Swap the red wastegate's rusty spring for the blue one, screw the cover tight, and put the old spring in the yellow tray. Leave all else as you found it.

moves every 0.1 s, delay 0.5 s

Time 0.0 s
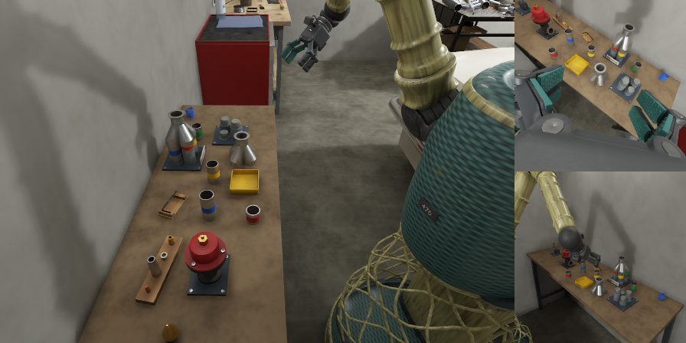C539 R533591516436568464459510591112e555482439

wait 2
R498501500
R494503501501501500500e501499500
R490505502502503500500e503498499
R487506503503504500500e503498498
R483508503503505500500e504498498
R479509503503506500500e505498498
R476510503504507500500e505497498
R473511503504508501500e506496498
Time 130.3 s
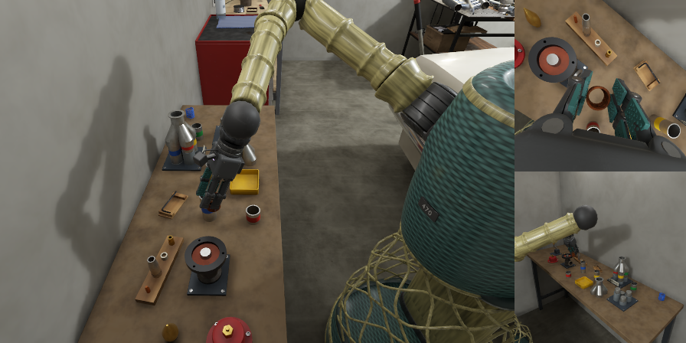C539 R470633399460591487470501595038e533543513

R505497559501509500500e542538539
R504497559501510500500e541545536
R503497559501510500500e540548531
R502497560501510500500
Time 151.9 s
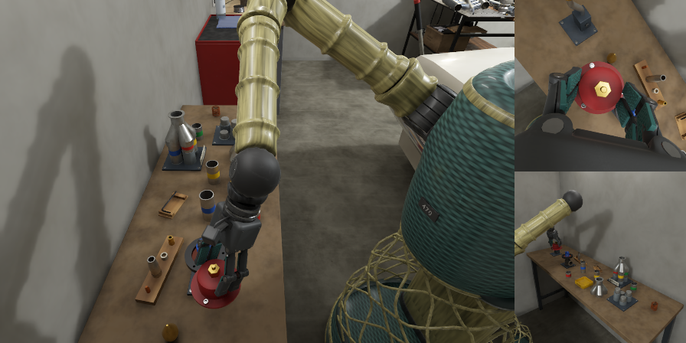C539 R479627341466591475442500581071e515526466

R498518504e495508499
R500516500e495507497
R501510500500501500500
R500504500
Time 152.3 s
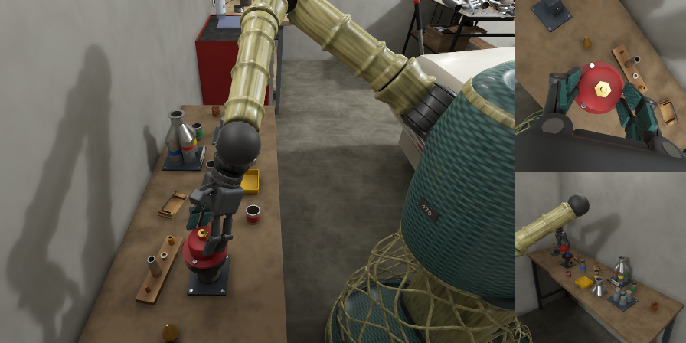C539 R471630361465591476445501584071e518531481

hold
hold
hold
hold
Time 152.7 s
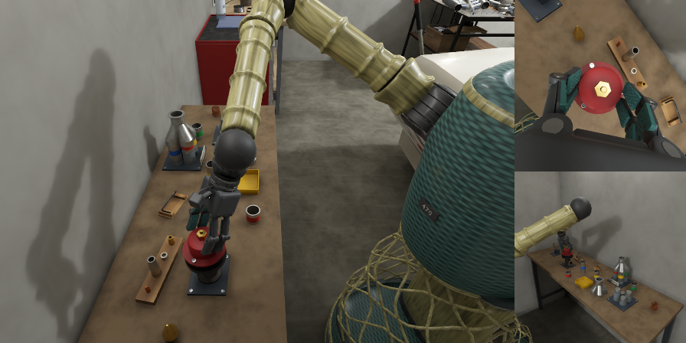C539 R470638363465591477446500584071e517534481

R501502500
R501505500500499500500
R501506500
R500504500
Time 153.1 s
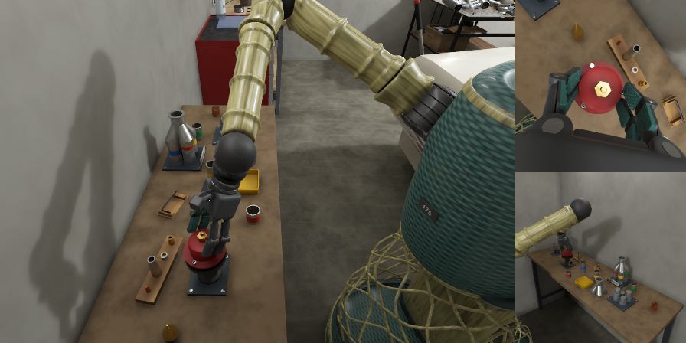C539 R470639363465591477446500584071e516534481

R500503499
R501502499
hold
hold
hold
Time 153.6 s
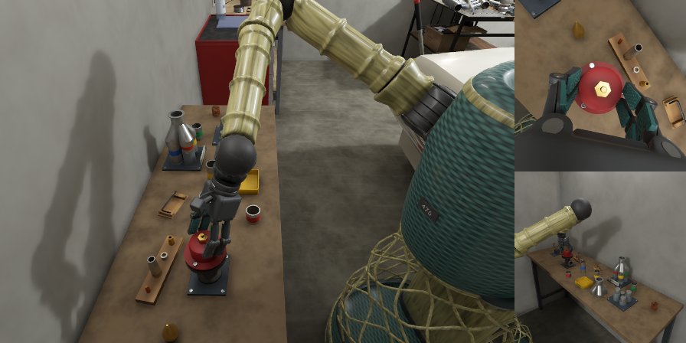C539 R470641363466591477445500584071e516535480

R500500500500504500500
R500499499500508500500
R501499499500508500500
R501500499500508500500e498499494
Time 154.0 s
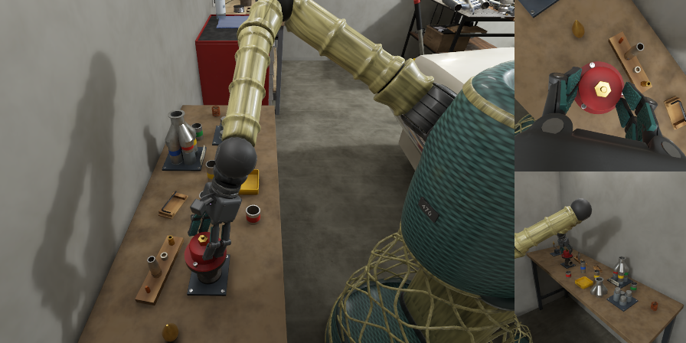C539 R470642363465591477445500584071e515535480

R501500500500506500500
R500500499500503500515
R500500499
hold
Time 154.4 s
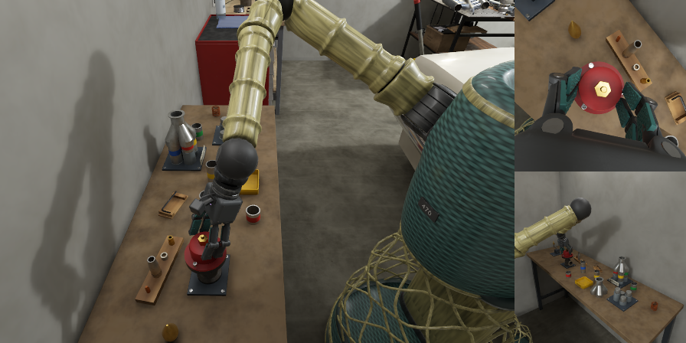C539 R470641363464591480453501588071e515534478

R500499500
R500498500500500500514
R500491500
R501483499
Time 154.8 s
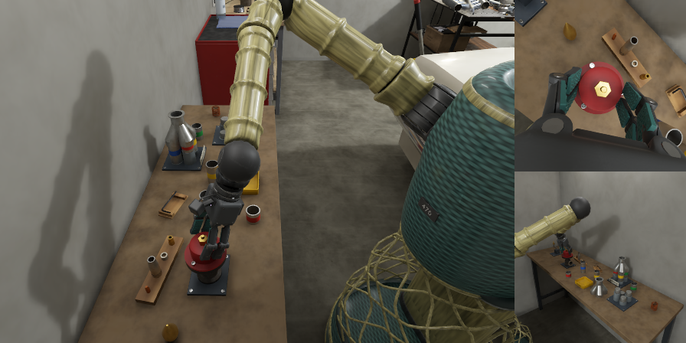C539 R470642363463591482458501591083e515534477

R501479499e507492504
R500480500e506493504
R500486501e505495503
R500493500e502497501
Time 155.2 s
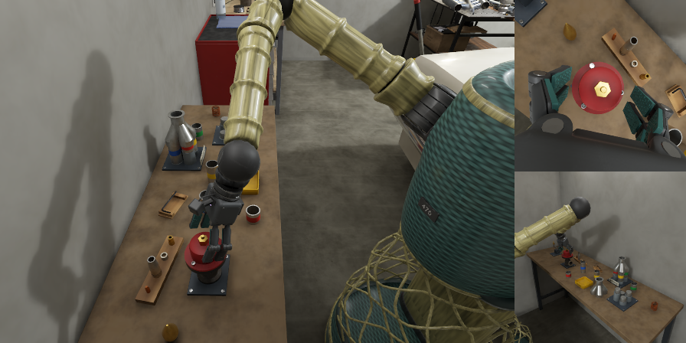C539 R470640363463591482458501591100e515533477

hold
hold
R500500500
hold
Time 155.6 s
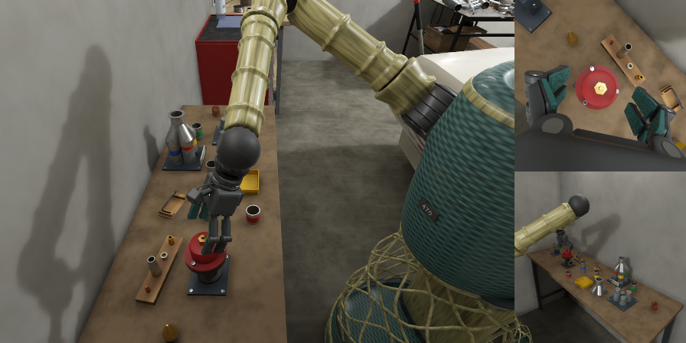C539 R471632363463591482458501591100e518530479

R500497500500501500500
R500483500500505500500
R498470502500511500500e510485499
R489472516500520500500e511486501
R477484531500530500485e509489501
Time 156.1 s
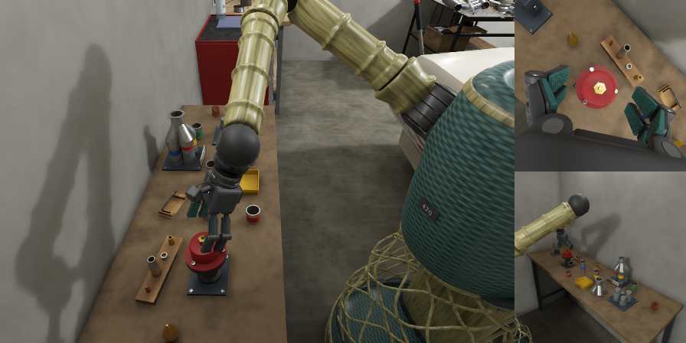C539 R471632363463591482458501591100e518529479

R471504539500538499500e502494495
R470519541500542499469e495499488
R471526539500545500500e490503483
R472527538500546500475e487507481
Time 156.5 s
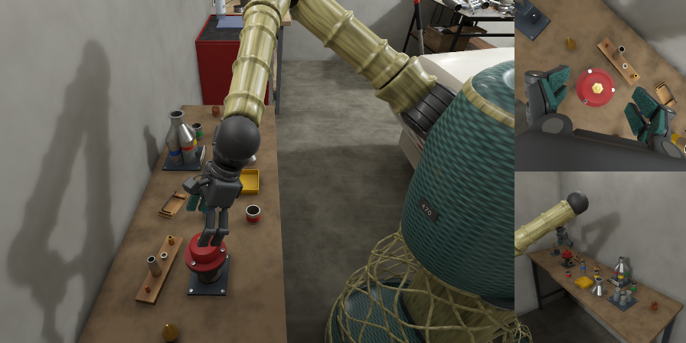C539 R470623364461591486469501595100e522524479

R474527538500547499500e486510481
R474527537500547499481e484513482
R474527537501547500500e483517484
R474528537501546500497e483521487
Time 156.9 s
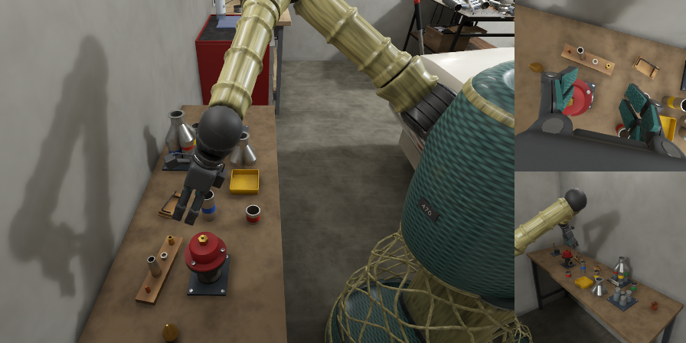C539 R458626381461592509526502596066e521524476

R473529538500545499500e484524491
R472528539500543499500e484527495
R472529539500538500500e485530500
R474529536500532500500e487529501
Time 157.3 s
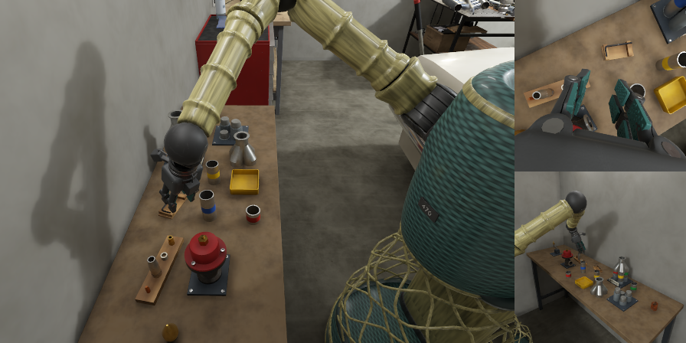C539 R446637397477593530583502556036e514529469

R481525527500521500500e490523500
R488519516500510501500e494516501
R495511507500503501500
R498505503
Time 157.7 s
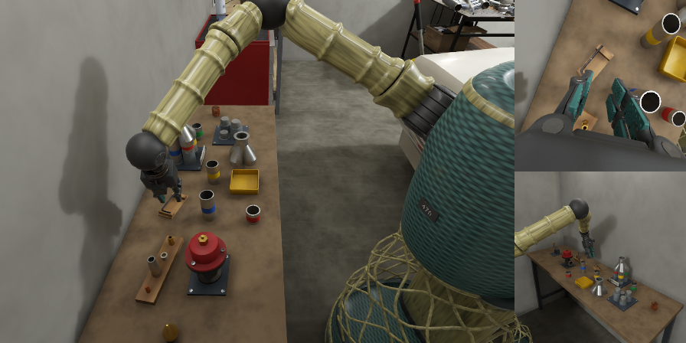C539 R434650414503593538600500493035e507541467

hold
R500500500501500500500
R501499499
hold
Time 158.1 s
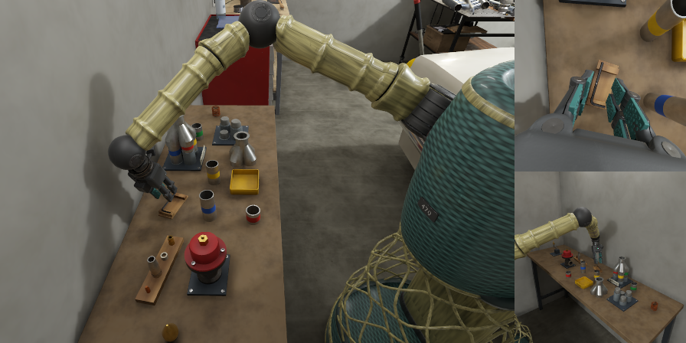C539 R427660425513593535594499466035e504549467

hold
hold
R500510499499500500488
R500520498
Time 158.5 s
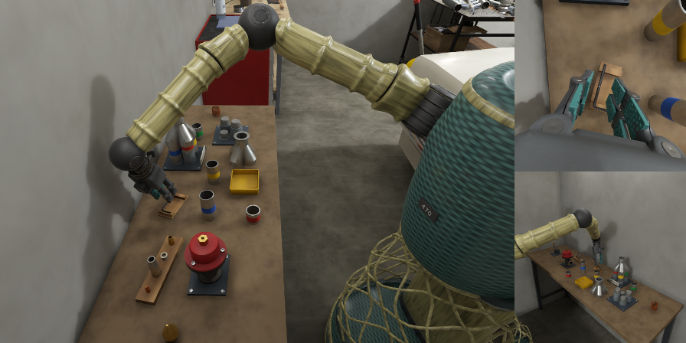C539 R427661426513593536594500466035e504549467

R500522499
R500516499500500501500
R501507500
hold
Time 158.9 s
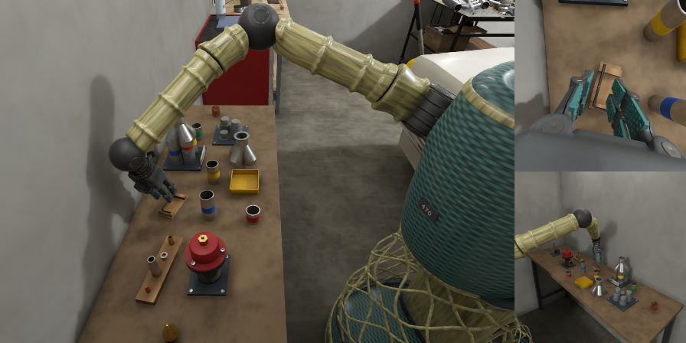C539 R427662425513593535594500466035e504550467

hold
R500500499500500500478
hold
hold
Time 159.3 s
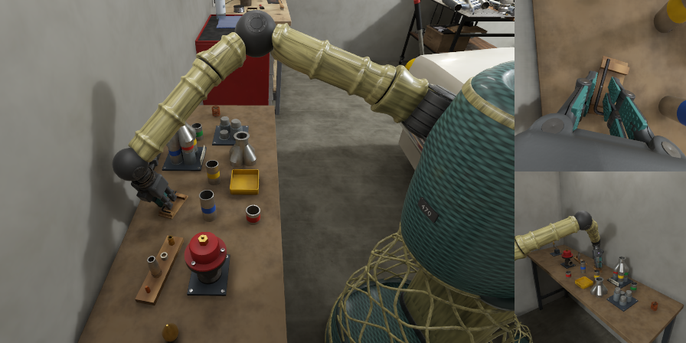C539 R427670425513593535594500466023e502553465

hold
hold
hold
R500494500e501499503
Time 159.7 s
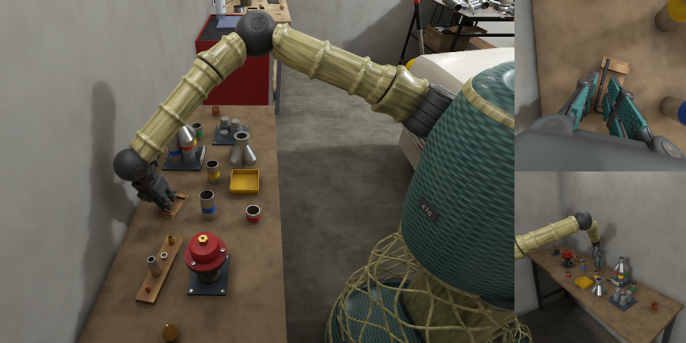C539 R427670425513593535594500466005e502553465

R501487499e503496506
R506479493496500500500
R513475484491499501500
R520472474481496503500
R526471466471494504500
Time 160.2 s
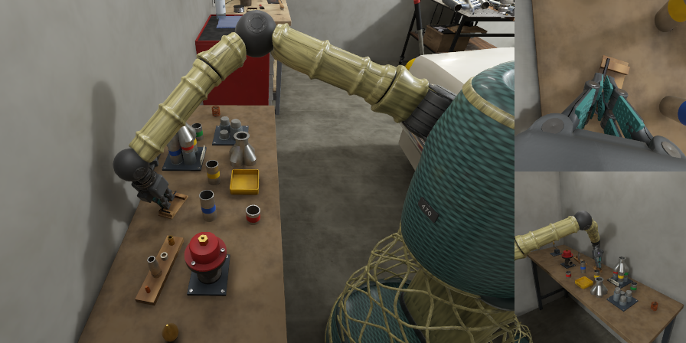C539 R426669425513593535594500466005e502553466

R530471462463494505500e532492561
R530473461458493505500e534491556
R529472459456492506500e533500555
R529471460455492506500e530517556
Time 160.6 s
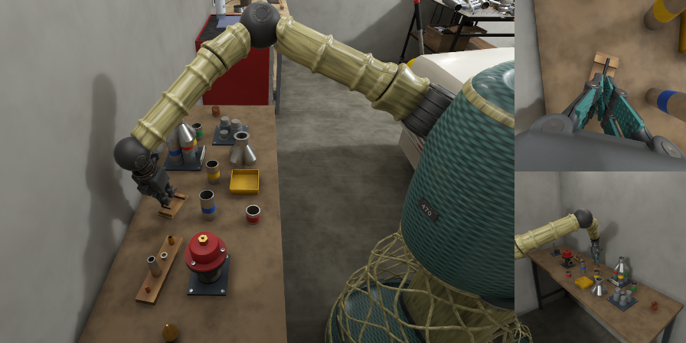C539 R431659418509597521595498469005e507547475

R529471461455492506500e525533553
R529471462457493506500e519549549
R529472462461493505500e512555539
R529475464467494504500e507551528
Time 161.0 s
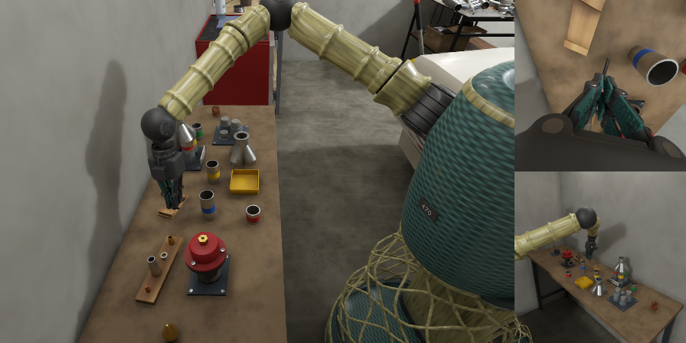C539 R442648404502596473598493481005e518544493

R521487473478497503500e501539514
R513499483487498502500e498528506
R508504491e499518504
R504503495497500500500e499508501
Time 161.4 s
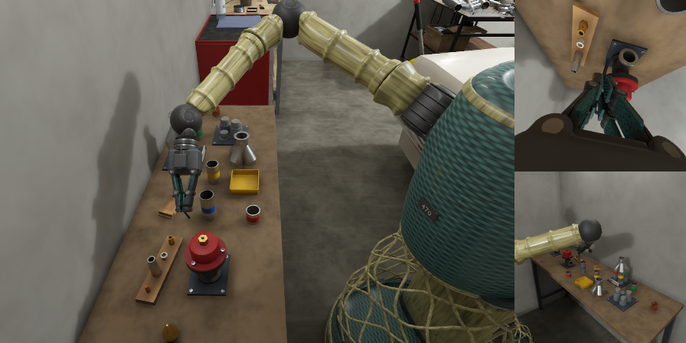C539 R455636386500563422600496496005e528555514

Re500503501
hold
hold
hold
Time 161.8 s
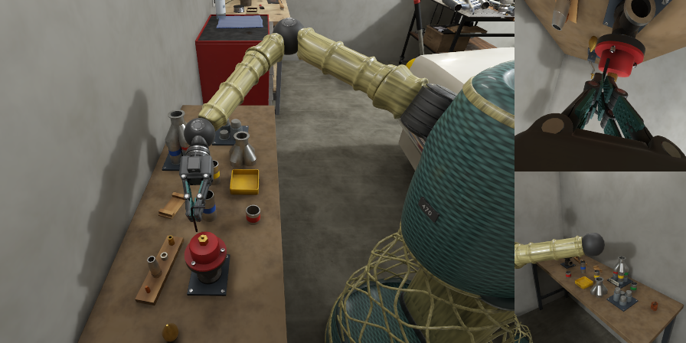C539 R463632376502538408600500502005e529572521

hold
R499501499500491500500
R498502500500481500500
R496503499501479500500
R497503499501481500500
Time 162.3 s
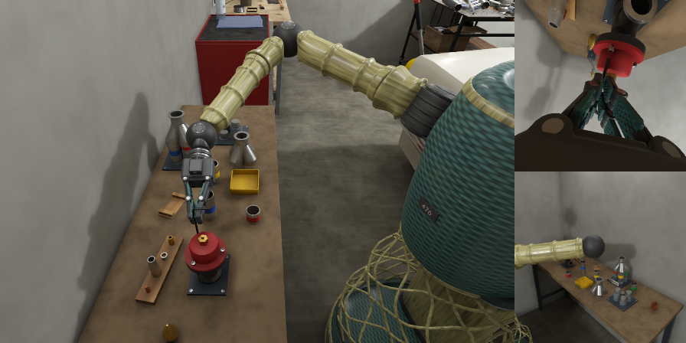C539 R463632376502537407600500502005e529573521

R499501499500487500500
R500500499500494500500
R500500500500498500500
hold
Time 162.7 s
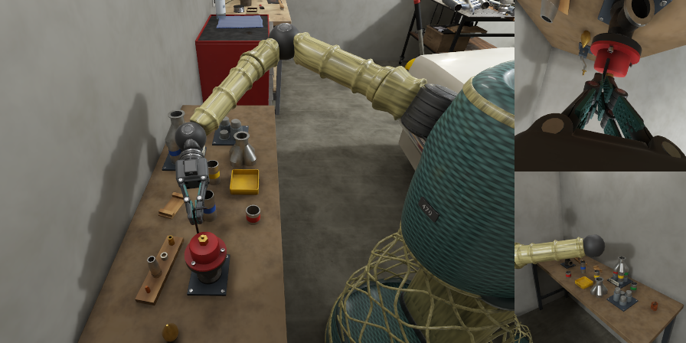C539 R462633376521537410597500522005e523574515

hold
hold
R501502499
R501505498
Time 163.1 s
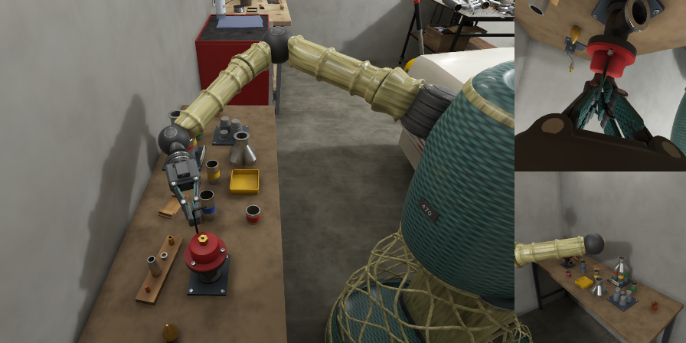C539 R462633376532538413594500534005e519575511

R501505499
hold
R501501500
R501502499
R500503499
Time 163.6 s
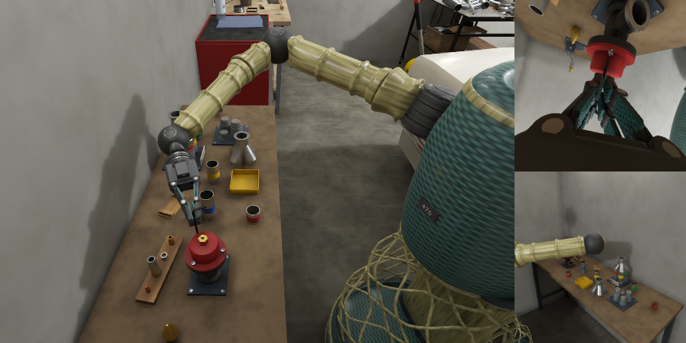C539 R462634376532537413594500534005e519575511

R500503499
hold
hold
R500500499500500500512
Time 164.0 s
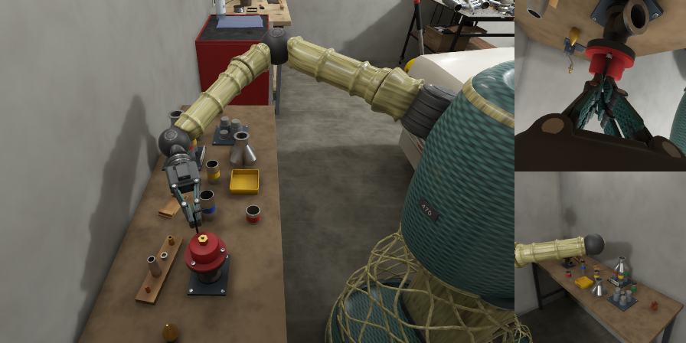C539 R462635375532537413594500534005e519576510

R500499501500499501524
R496493511501497503500
R493487521503493507500
R494482520507482515500
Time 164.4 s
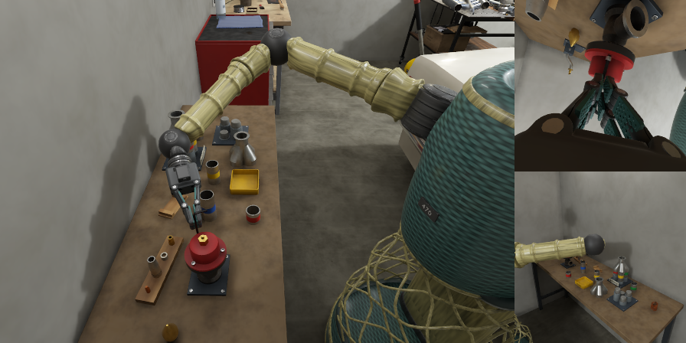C539 R462636375532537413594500534005e519576510

R496480512511472524500
R498479503514468528500
R501480500514467529500
R503482499514466529500
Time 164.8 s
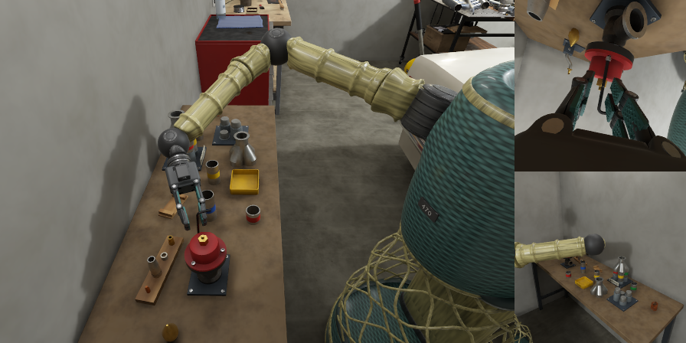C539 R461635377533538414593501536030e519575511

R505485497514467528500
R506487492514467529500e499464473
R509489489513467529500
R511491487513468528500
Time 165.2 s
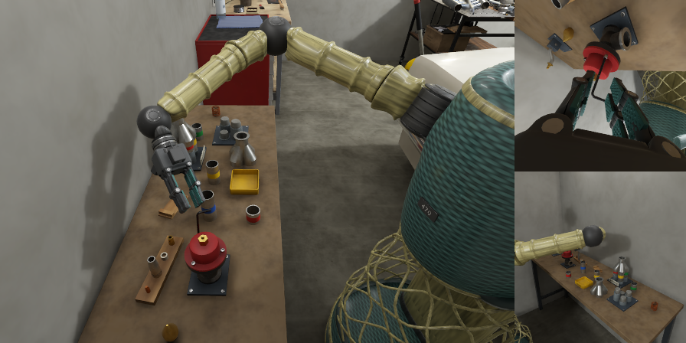C539 R459626383545565439566522572030e516559500

R512493486512470526500
R514494484510477520500
R513495485506485513500
R509497490503492507500
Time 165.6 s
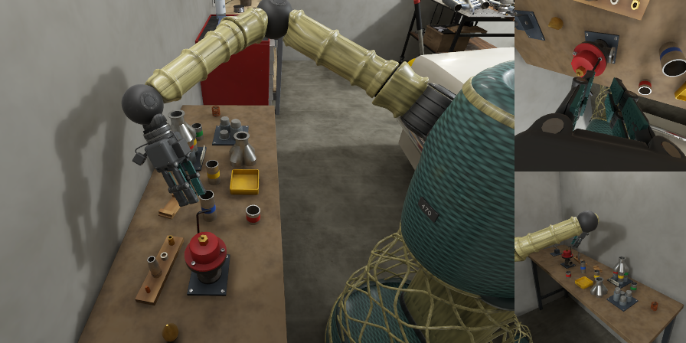C539 R461620382532591475514522597030e515544489

R504498495502496503500
R502500498
hold
hold
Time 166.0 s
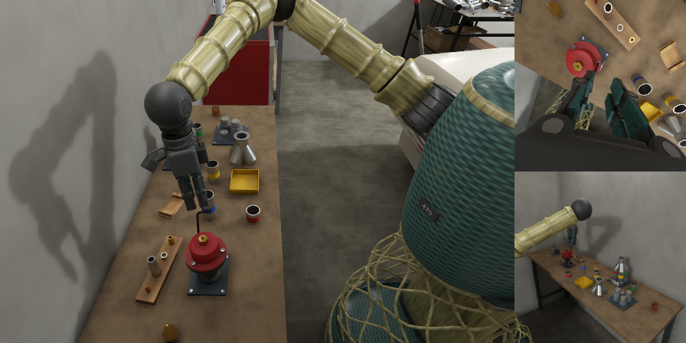C539 R467617375504600498471504596030e517532480

hold
R501509500498500504494e500505507
R502518500497499508491e501507511
R502519501497499506500
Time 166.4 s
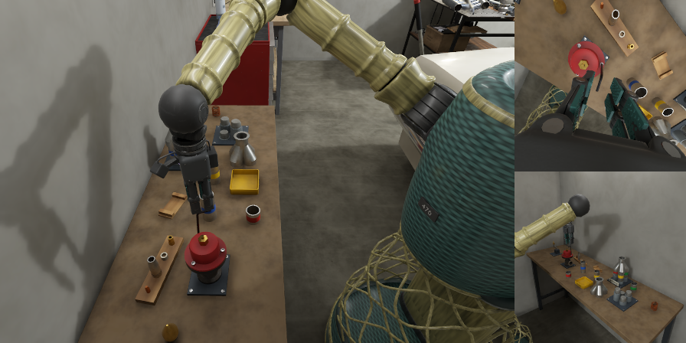C539 R469617373500600500465500594030e518530478

R501514500498500503497
R500513499
R499511499
R500507499
